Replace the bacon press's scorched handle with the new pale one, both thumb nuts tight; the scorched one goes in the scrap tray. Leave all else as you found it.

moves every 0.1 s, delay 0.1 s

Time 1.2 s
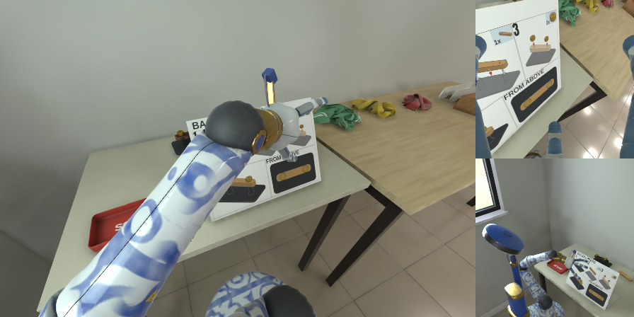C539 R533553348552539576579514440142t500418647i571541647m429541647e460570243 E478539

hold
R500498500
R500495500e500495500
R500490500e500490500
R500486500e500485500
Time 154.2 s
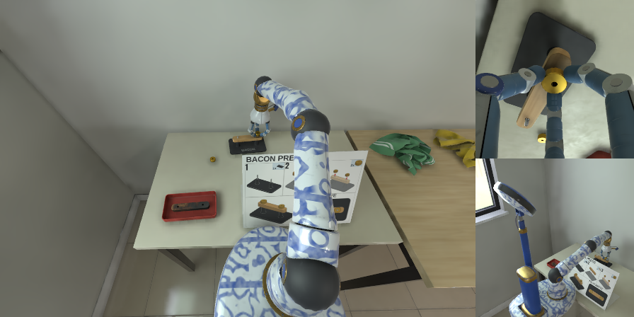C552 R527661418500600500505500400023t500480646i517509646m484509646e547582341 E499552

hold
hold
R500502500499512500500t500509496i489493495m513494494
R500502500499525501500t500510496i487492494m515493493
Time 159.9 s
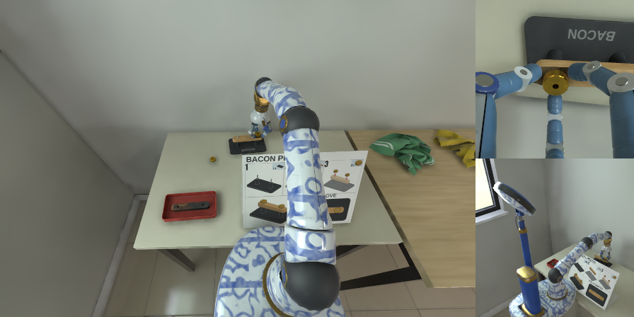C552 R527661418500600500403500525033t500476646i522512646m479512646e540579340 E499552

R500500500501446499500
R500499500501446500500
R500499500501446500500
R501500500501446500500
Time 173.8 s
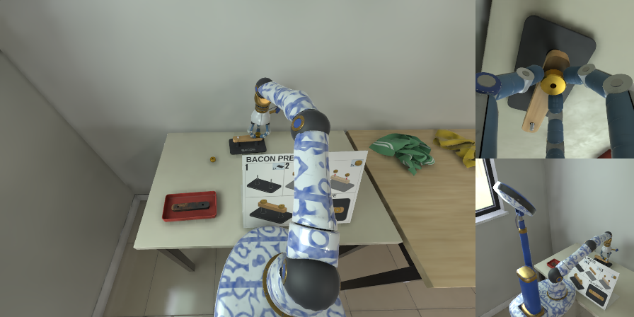C552 R527662418500600500503500400026t500478645i516509645m482512645e547582341 E499552

Ri499498499
R499500500
Rt500499500i500500501m500499500
R499500500500501500500t500502500i496499499m503497499
R499500500500502500500t500505499i494497498m506496498
R500500500500503500500t500504499i495498498m504497498
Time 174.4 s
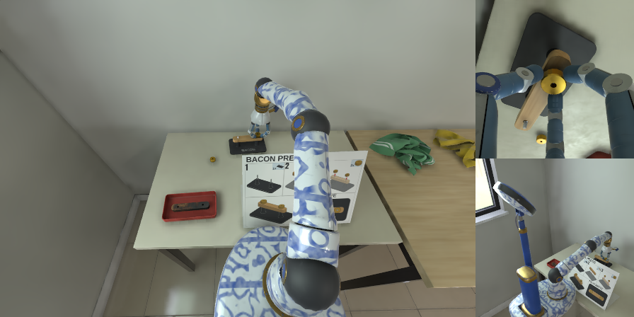C552 R527662418500600500505500400025t500478646i517509645m482511645e547582341 E499552

R500500500500504500500t500504499i494497498m505497498
R499500500500511500500t500505498i492497497m506496497
R499500500500521500500t500506498i491496496m507495497
R500500500500536500500
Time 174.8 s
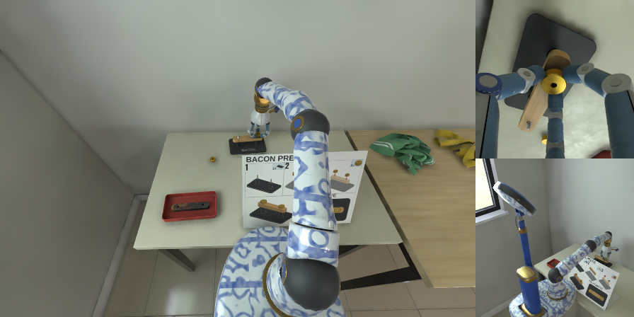C552 R527662418500600500496500400024t500479646i517509645m483511645e547582341 E499552

R500500500499547500500
R500500500499553500500t500506497i489495495m508493496
R500500500499555500500t500508497i488494495m510493495
R500500500500554500500t500509496i486493493m512492494
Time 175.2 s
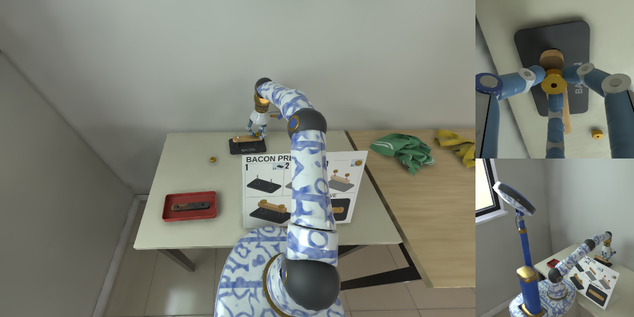C552 R527662418500600500438500421023t500480645i516509645m483511645e544581341 E499552

R500500500500554500500
R500500500499554500500i487494493
R500500500499554500500
R500500500499554500500
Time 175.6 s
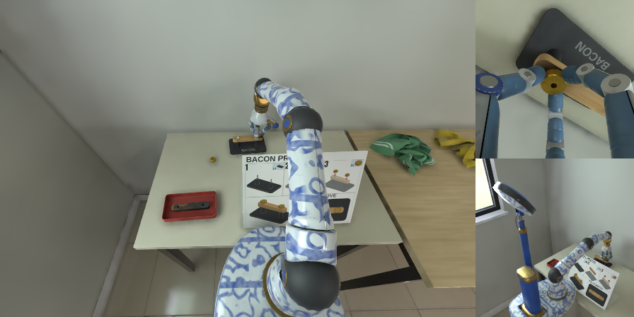C552 R527662418500600500401500489022t500480645i516508645m484511645e541579340 E499552

R501500500500554500500
R501500500500555500500
R501500500499555500500
R501500500499554500500
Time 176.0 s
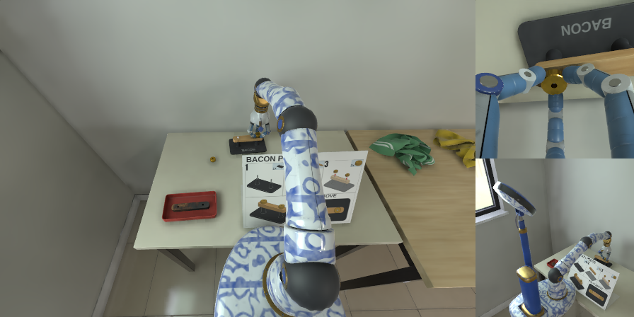C552 R527662418500600500429500571022t500480645i516509645m484511645e536578340 E499552

R501501500500554500500
R501501499500554500500
R501500499499554501500
R501501499499554501500
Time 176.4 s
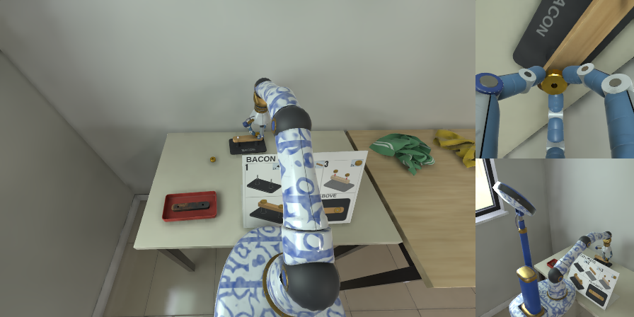C552 R527662418500600500491500600022t500480645i516509645m484511645e534578340 E499552

R501501499499554500500
R501501499499554500500
R501501499499554500500
R500501499500554500500
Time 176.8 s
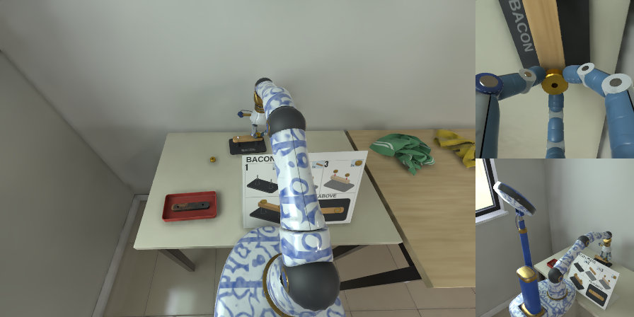C552 R527662418500600500572500570022t500480645i517509645m484511645e529579339 E499552

R500501499500551500500
R500501499499533500500
R500501499499512500500
hold
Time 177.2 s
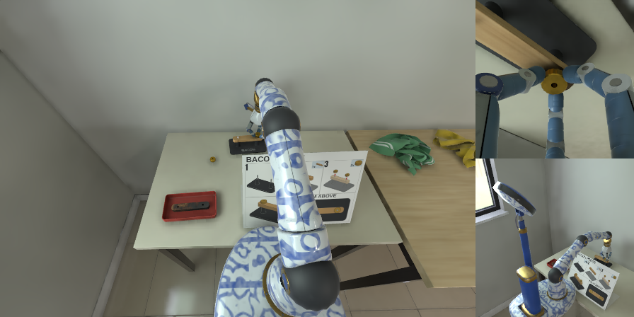C552 R527662418500600500598500518022t500480645i517509645m484511645e527579339 E499552

hold
Rt500504498i492497497m505496497
R500501499500496500500t500499500i499500500m501500500
R500501499500487500500i501500500m499500500
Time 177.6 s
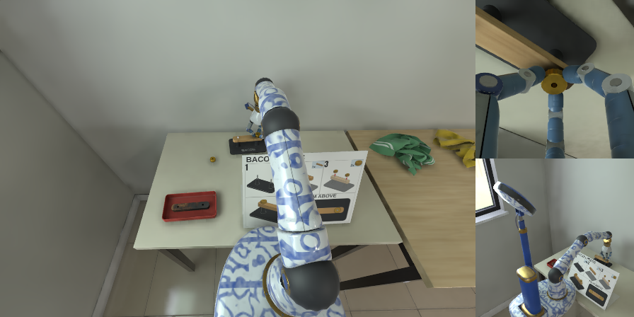C552 R527662418500600500598500518023t500480645i517509645m484511645e527579339 E499552

R500501499500476500500t500499500i501501500m499501500
R500501499500463500500t500499500m499501500
R500500499500452500500
R500499500501447500500i500499499e512498500
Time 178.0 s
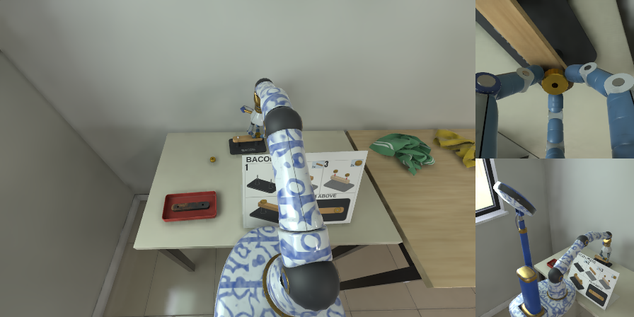C552 R528662418500600500583500556027t500478645i519511646m483511645e528579339 E499552

R500499500501446500500t500501500
R500499500500445500500i500498499
R500499500500445500500
R500500500500446500500
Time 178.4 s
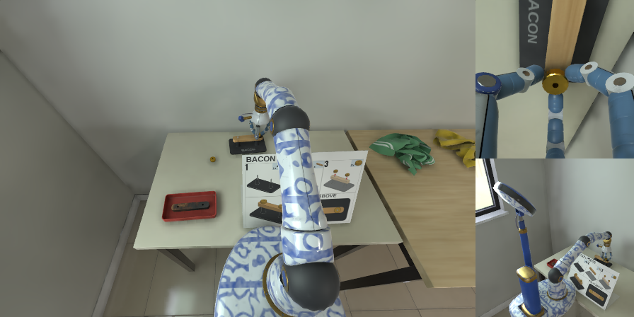C552 R527662418500600500507500600027t500479645i519510645m482512645e534578340 E499552

R500499500501446500500
R500500500501445500500
R500499499501446500500i499500500
R500500499500446500500
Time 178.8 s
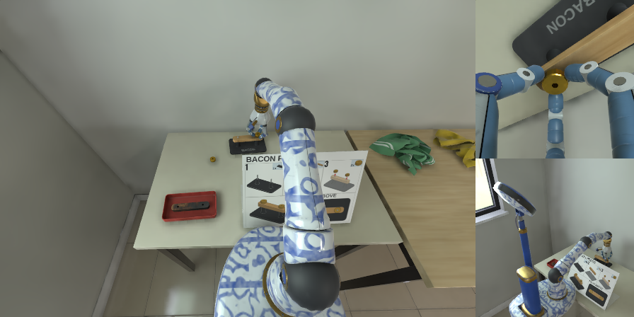C552 R527662418500600500442500581027t500479645i519509645m482512645e536578340 E499552

R500499500500446499500
R500500500500446499500
R500500500501446500500
R500500500501446500500
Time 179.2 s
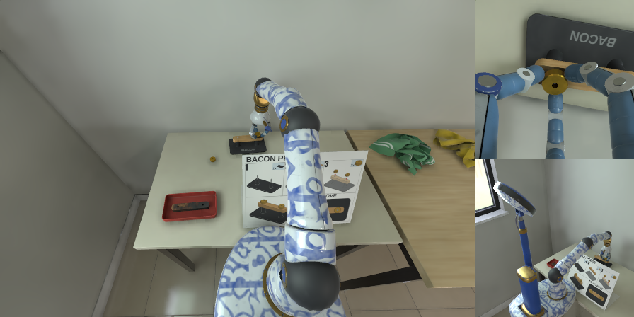C552 R527662418500600500401500515027t500479645i519510645m482512645e540579340 E499552

R501500500500446500500
R500500499500446500500
R500499500501446500500
R500499500501446500500
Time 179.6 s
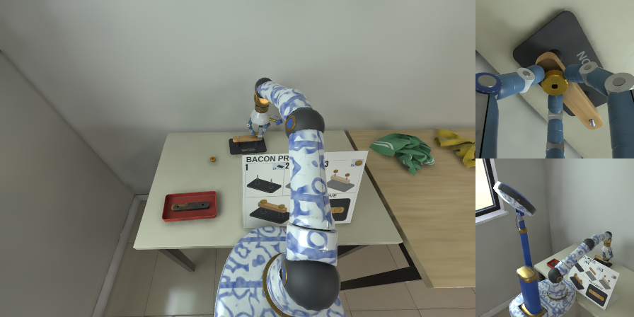C552 R527662418500600500426500433027t500479645i519510645m482512645e544580340 E499552

R500500500501445500500
R500500500500445500500
R500499499500450500500
R500499500501469500500
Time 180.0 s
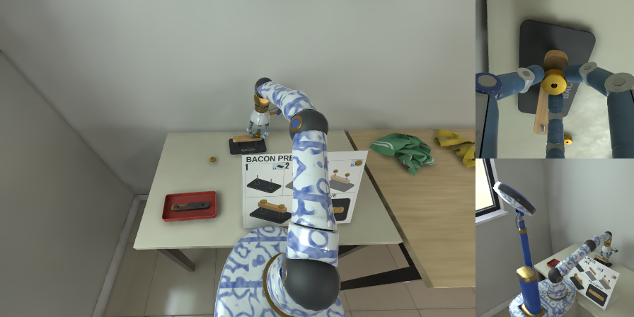C552 R527662418500600499495499400027t500478646i519510645m482512645e547582341 E499552

R500500500501488500500
hold
hold
Rt500498501i500501501m498500501
R500500500500502500500i498500501
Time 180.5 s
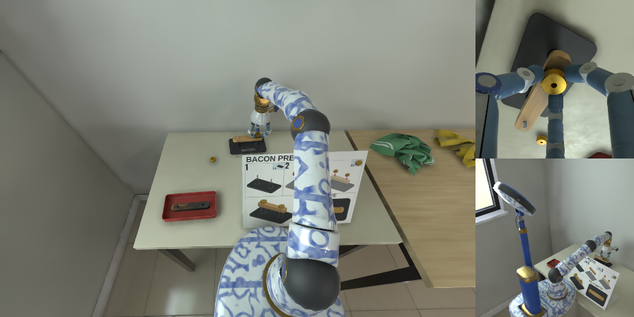C552 R527662418500600500505500400027t500478646i519510645m482512645e547582341 E499552

R499500500500503500500t500498501m498500501
R499500500500504500500t500501500i499500500m501499500
R500499499500511500500t500507498i494497497m507495497
R500499499500521500500t500511496i488494494m513492494
